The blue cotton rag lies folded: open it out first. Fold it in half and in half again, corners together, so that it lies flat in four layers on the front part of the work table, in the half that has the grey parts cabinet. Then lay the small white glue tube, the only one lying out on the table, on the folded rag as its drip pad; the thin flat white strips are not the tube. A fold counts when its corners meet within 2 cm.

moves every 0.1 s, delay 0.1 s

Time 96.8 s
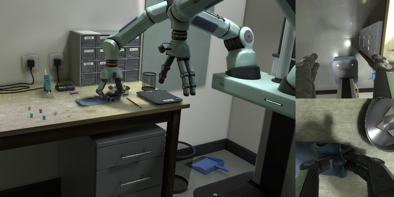C517 R460633666500600500588500548000t500487658i515505660m485508661e532513653 L531584573500600500446500584152t500592677i515409678m485409678e611476579

hold
R499492499
R498483498
R494476496t500504498m500496498
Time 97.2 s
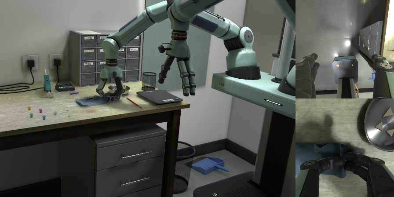C517 R460632666500600500588500548000t500488658i515505660m485507660e532513653 L531584573500600500446500584152t500592677i515409678m485409678e611476579

R491474494i500497498
R486475492
R483479490
R480484488
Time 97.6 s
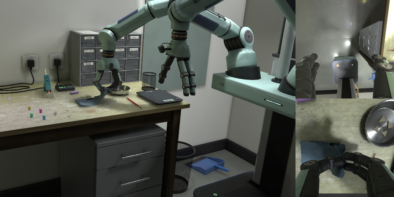C517 R455621663500600500588500548000t500488658i515505659m485506659e533510653 L531584573500600500446500584152t500592677i515409678m485409678e611476579

R478488487
R476494487
R476500486
R479504488
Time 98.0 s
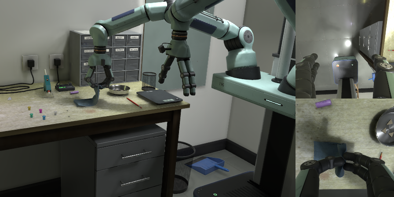C517 R447616658500600500588500548000t500488658i515505659m485506659e530517654 L531584573500600500446500584152t500592677i515409678m485409678e611476579

R483506490
R491504495
R497502498
hold
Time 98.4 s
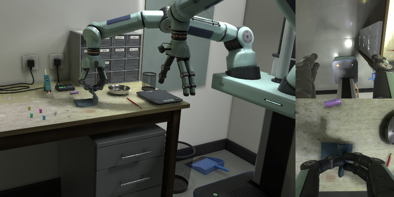C517 R439618654501600500588499548000t500488658i515505659m485506659e526528657 L531584573500600500446500584152t500592677i515409678m485409678e611476579

hold
R494503495499500503500
R488508489499500505500
R485515486499500506500
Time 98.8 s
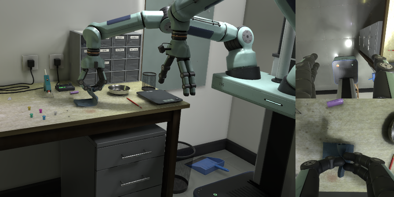C517 R438619653498600499588502548000t500488658i515505659m485506659e526529657 L531584573500600500446500584152t500592677i515409678m485409678e611476579

R485520486498500506500
R488520488498500506500
R492517491499500505500
R496510495
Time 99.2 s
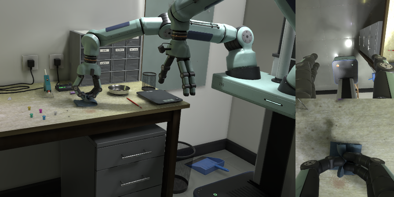C517 R432627648490599498587510548000t500488658i515505659m485506659e525536656 L531584573500600500446500584152t500592677i515409678m485409678e611476579

hold
hold
hold
hold
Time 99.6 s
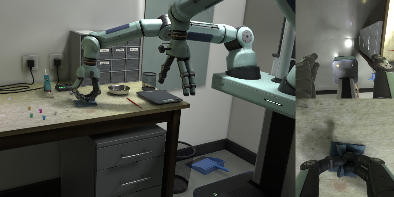C517 R431629647489599498587511548000t500488658i515505659m485506659e524537656 L531584573500600500446500584152t500592677i515409678m485409678e611476579

hold
R499500504
R498500507
R499500506
hold
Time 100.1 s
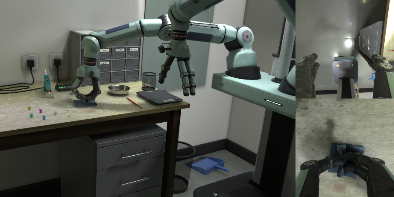C517 R430629648488599498587511548000t500488658i515505659m485506659e524537657 L531584573500600500446500584152t500592677i515409678m485409678e611476579

hold
hold
hold
Rt500501499i500501499m500501499
Rt500496500i500508500m500508500
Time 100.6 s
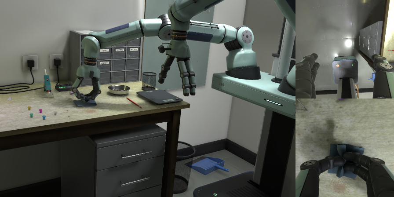C517 R430629649488599497587511548000t500488658i515505659m485506659e524537657 L531584573500600500446500584152t500592677i515409678m485409678e611476579

Rt500493501i500513501m500512501
Rt500492501i500512501m500512501
Rm500507501
hold
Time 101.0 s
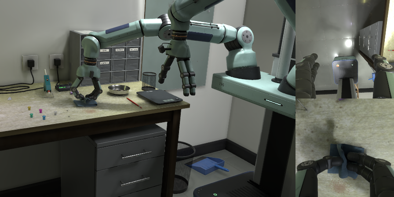C517 R430629649488599498587511548013t500481658i515517660m485517660e524537657 L531584573500600500446500584152t500592677i515409678m485409678e611476579

hold
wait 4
R499499499
R494500496499500503500
R489501494498500506500
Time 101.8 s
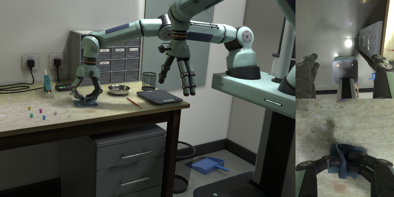C517 R430629648488599497587512548017t500480658i515519660m485518660e524537657 L531584573500600500446500584152t500592677i515409678m485409678e611476579

R486501492498500507500
R486501491498500507500
R487501491498500506500
R488501492498500506500
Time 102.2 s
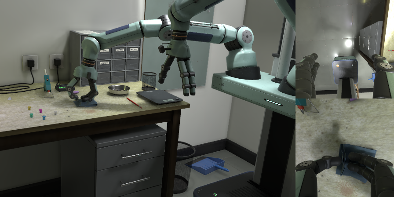C517 R424629645478598495585521547017t500480658i515519660m485518660e524538656 L531584573500600500446500584152t500592677i515409678m485409678e611476579

R489502494499500506500
R491502494499500505500
R495501496
hold
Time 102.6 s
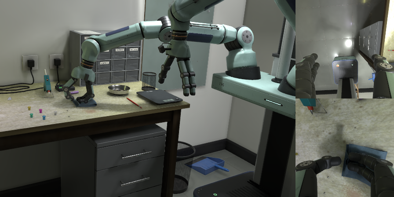C517 R419630642472596493584528547017t500480658i515519660m485518660e524539656 L531584573500600500446500584152t500592677i515409678m485409678e611476579

hold
hold
R500491500t500499500i500501500m500502500
R501482500t500498500i500502500
R505472502500500498500
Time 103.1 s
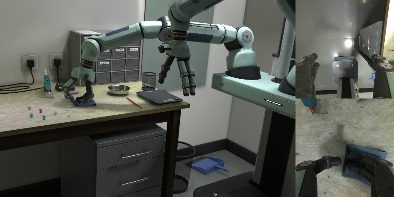C517 R419629643471596493584529547017t500480658i515519660m485519660e524538656 L531584573500600500446500584152t500592677i515409678m485409678e611476579

R511468505501500495500
R521468508503500491500
R530472511504500487500
R533475513504500485500
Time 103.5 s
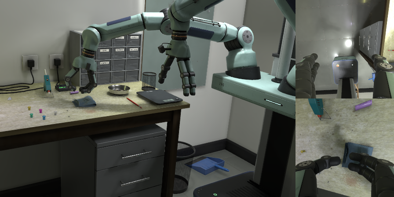C517 R424616644478597494585522547020t500478658i515520660m485520660e526529655 L531584573500600500446500584152t500592677i515409678m485409678e611476579

R532478513504500486500
R526483510503500489500
R519489506502500491500
R509494504
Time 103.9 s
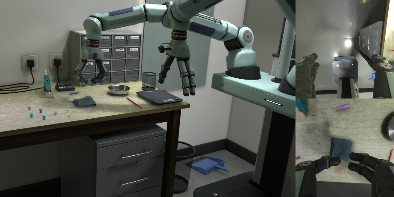C517 R436608648494600498587506548020t500478658i515521660m485520660e528522655 L531584573500600500446500584152t500592677i515409678m485409678e611476579

R503499502
hold
hold
R497508501499502502500
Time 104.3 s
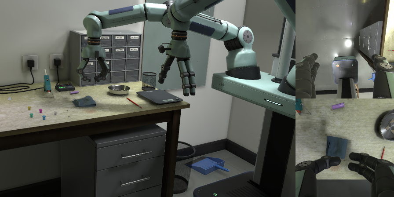C517 R440605650500600499588501548020t500478658i515521660m485520660e528522656 L531584573500600500446500584152t500592677i515409678m485409678e611476579

R493518502498503505500
R489528503496505508500
R487533503495506510500
R489531503495506509500
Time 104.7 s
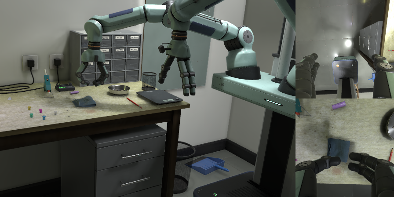C517 R437613650493600497589507544020t500478658i515521660m485520660e528522655 L531584573500600500446500584152t500592677i515409678m485409678e611476579

R492525502497505507500
R495519501498503505500
R498515500
R499513500
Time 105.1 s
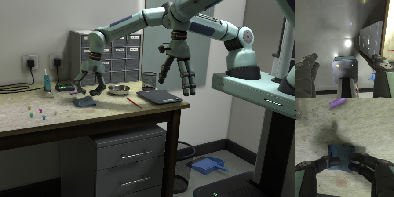C517 R433624651483598493591518537020t500478658i515521660m485520660e528523655 L531584573500600500446500584152t500592677i515409678m485409678e611476579

R500513499500499500500
R499509498500498500500
R497503497500496500500
R496500496500495500500
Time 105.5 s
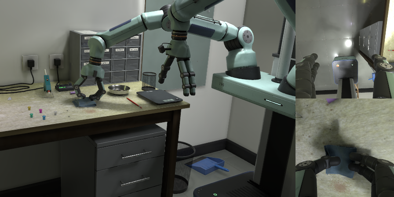C517 R433629651483598492590519538020t500478658i515521660m485520660e527526655 L531584573500600500446500584152t500592677i515409678m485409678e611476579

R497501496500496500500
R498501497500498500500
hold
hold
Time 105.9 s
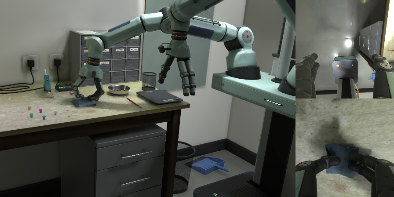C517 R431630649483598491588519543020t500478658i515521660m485520660e526529656 L531584573500600500446500584152t500592677i515409678m485409678e611476579

hold
R497493497500502501500
R494488494499504502500
R490492489499504502500
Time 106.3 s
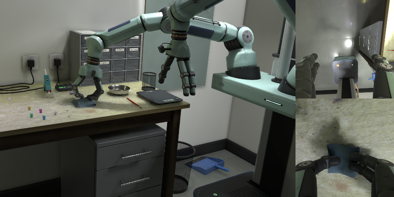C517 R430628649482598491589520541020t500478658i515521660m485520660e526529656 L531584573500600500446500584152t500592677i515409678m485409678e611476579

R488501487500504501500
R491507490
R496508494
R499508498
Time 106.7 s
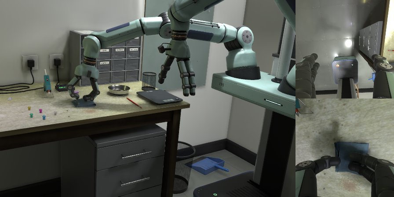C517 R426628644481598492590521537020t500478658i515521660m485520660e525534656 L531584573500600500446500584152t500592677i515409678m485409678e611476579

R501509500
R507506499500499500500
R516502497500498500500
R522499495500497500500
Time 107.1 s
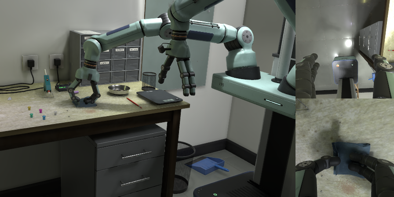C517 R428631644481598492590521538020t500478658i515520660m485520660e525536655 L531584573500600500446500584152t500592677i515409678m485409678e611476579

R524499495500497500500
R525500495500497500500
R525499495500497499500e513478488
R526499495500497499500
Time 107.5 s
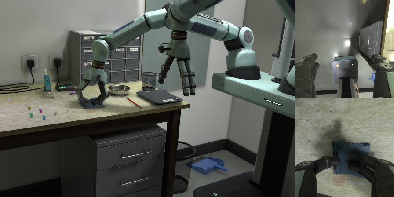C517 R439631641481598490588521542020t500478658i515520660m485520660e530523650 L531584573500600500446500584152t500592677i515409678m485409678e611476579

R525500496501497500500
R522500496501497500500
R518500496500498499500
R511500498
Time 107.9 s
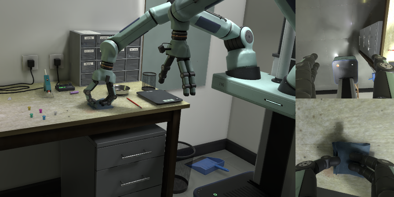C517 R447631639481598490586521546020t500478658i515520660m485520660e535514645 L531584573500600500446500584152t500592677i515409678m485409678e611476579

hold
hold
hold
R499496499501500498500
R499492499503500495500
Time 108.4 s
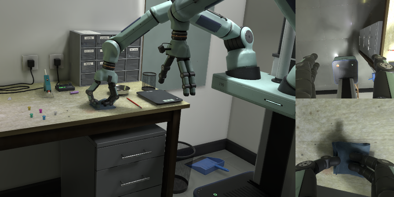C517 R450631639482598490586521546020t500478658i515521660m485520660e536513645 L531584573500600500446500584152t500592677i515409678m485409678e611476579

R499488499505500492500
R499486499506500491500
R496484498505500491500
R494485497505500491500
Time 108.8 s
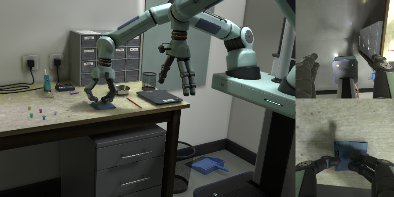C517 R450626638492600496588509547020t500478658i515521660m485520660e535517643 L531584573500600500446500584152t500592677i515409678m485409678e611476579

R491488496
R490493494
R494496496
hold
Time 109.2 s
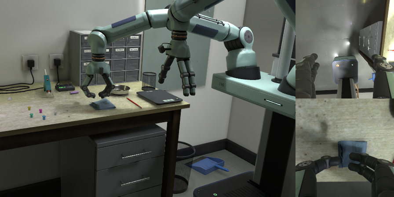C517 R447622637500600500588500547020t500478658i515521660m485520660e531525646 L531584573500600500446500584152t500592677i515409678m485409678e611476579

hold
hold
R500506494500497500500t500501500
R501512490500495500500t500503499i500498499m500498499
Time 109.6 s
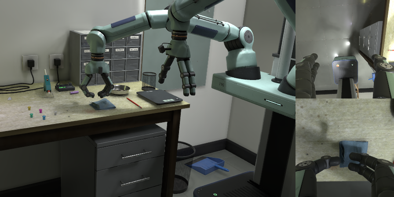C517 R446621636500600500588500548020t500478658i515521660m485520660e531526646 L531584573500600500446500584152t500592677i515409678m485409678e611476579

R502515490500495500500t500502500i500499500m500499500
R502513492500496500500
R501512495t500502499i500498499m500498499
R501512498t500504498i500497498m500497498
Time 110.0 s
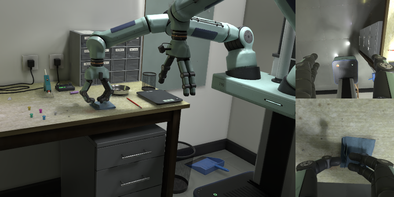C517 R447627632500600500584500554017t500480658i515520660m485519660e530530645 L531584573500600500446500584152t500592677i515409678m485409678e611476579

R500512500m500496498
R500510501t500499501i500500501m500501501
R500506501t500497502
Rm500502502
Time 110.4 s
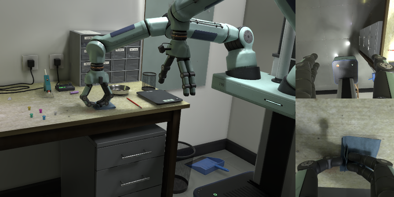C517 R447632632500600500584500554013t500482657i515518659m485517659e530533645 L531584573500600500446500584152t500592677i515409678m485409678e611476579

hold
hold
R501500500t500504500i500497500m500497500
R501500501t500506500i500495500m500495500
R502499501m500495500
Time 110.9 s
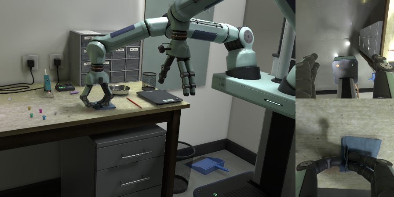C517 R447632632500600500584500554013t500482658i515517660m485517660e530533645 L531584573500600500446500584152t500592677i515409678m485409678e611476579

R502499501t500504500i500495500m500495500
Rt500503500i500495500m500495500
R501500501t500503500i500495500m500495500
R502500501t500503500i500495500m500495500
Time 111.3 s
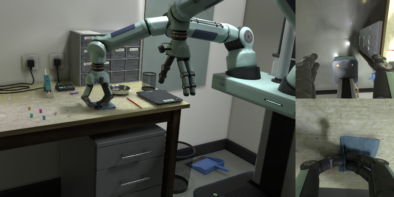C517 R448632633500600500584500554003t500486658i515512660m485512660e530532644 L531584573500600500446500584152t500592677i515409678m485409678e611476579

R502500501t500504500i500495500m500495500
R502499501t500504500i500495500m500495500
Rt500504500i500495500m500494500
R501500500t500500499i500499499m500499499
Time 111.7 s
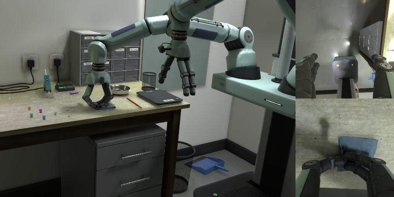C517 R448632633500600500584500554000t500489659i515508661m485507661e531531644 L531584573500600500446500584152t500592677i515409678m485409678e611476579

Rt500503498i500497498m500497498
Rt500505497i500495497m500496497
hold
R500499500t500505497
R500496499
R499493498
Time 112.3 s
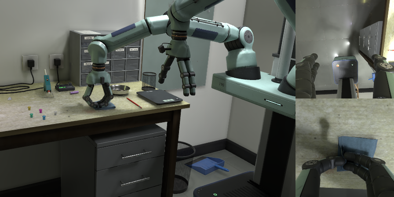C517 R449632633500600500584500554000t500490659i515507661m485506661e531531644 L531584573500600500446500584152t500592677i515409678m485409678e611476579

R498493496
R498495495
R498498497
hold
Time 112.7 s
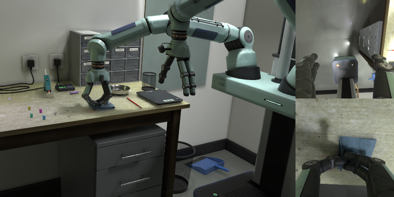C517 R448629631500600500584500554000t500490659i515507661m485506661e531531644 L531584573500600500446500584152t500592677i515409678m485409678e611476579

hold
hold
R500501499i500496498
R500503499t500501498i500500498m500500498
R499504499t500495499i500507499m500507499
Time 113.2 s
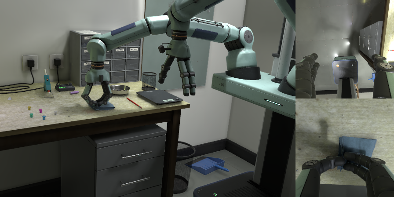C517 R448630631500600500584500554000t500490659i515507661m485506661e531531644 L531584573500600500446500584152t500592677i515409678m485409678e611476579

R499503499t500491500i500511500m500512500
R497503498t500490500i500512500m500512500
R495502496499500501500t500494500i500507500
R493502495i500503500m500503500
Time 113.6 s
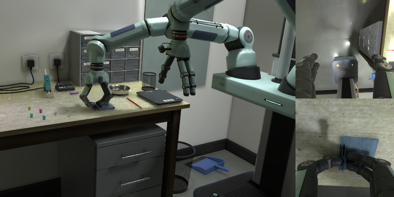C517 R447631631500600500584500554011t500482659i515515660m485515660e530533644 L531584573500600500446500584152t500592677i515409678m485409678e611476579

R492501494499500502500
R491501494
R490500493499500502500
R490501494499500502500
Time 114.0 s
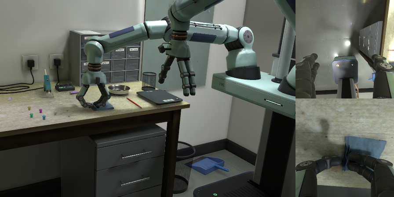C517 R443631628498600499584503554016t500480658i515518660m485519660e529538646 L531584573500600500446500584152t500592677i515409678m485409678e611476579

R491500494499500502500
hold
R499500499
hold
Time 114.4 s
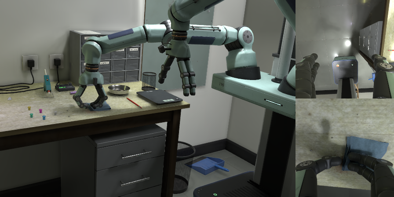C517 R440632626496600498584505554016t500480658i515518660m485519660e527543648 L531584573500600500446500584152t500592677i515409678m485409678e611476579

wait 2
R500491500t500499500i500502500m500501500
R500482501
R503473505
R507470512501500499500m500501500
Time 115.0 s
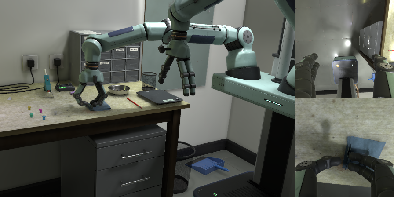C517 R440628626495600498584505554018t500479658i515520660m485519660e528540647 L531584573500600500446500584152t500592677i515409678m485409678e611476579

R512474522501500498500
R516482529502500497500
R515489526502500497500
R510492518501500497500
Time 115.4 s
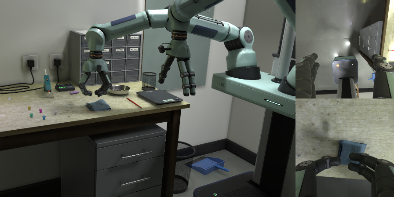C517 R445618635498600499584503554019t500479658i515520660m485520660e531524646 L531584573500600500446500584152t500592677i515409678m485409678e611476579

R505496510
hold
hold
hold
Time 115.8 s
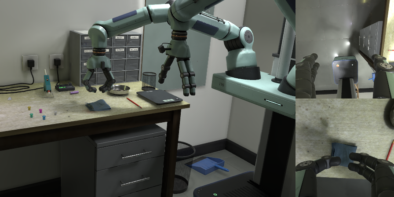C517 R448616640500600499584500554019t500479658i515520660m485520660e532519647 L531584573500600500446500584152t500592677i515409678m485409678e611476579

R505500503500490500500 L506500493
R510500506500478500500 L513500485
R516498508500467500500 L519499477
R519498510500459500500 L522499473
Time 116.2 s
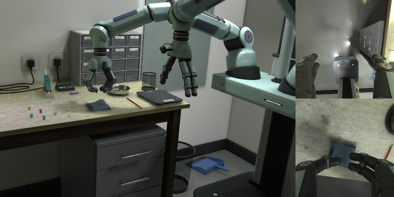C517 R450616641500600500575500566019t500479658i515520660m485520660e533516648 L534584570500600500446500584152t500592677i515409678m485409678e613475577

R521499511500456500500 L524500472
R522500512500455500500 L524500473
R521500512500454500500 L523500472
R521500512500455500500 L523500472
